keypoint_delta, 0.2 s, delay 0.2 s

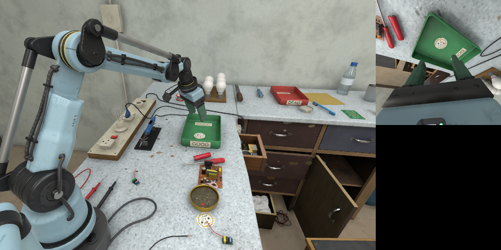R 38 366 699, 27 94 19, -57 0 82, 64. Camera 490, 0 51 86, 100 0 0

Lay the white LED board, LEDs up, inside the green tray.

done
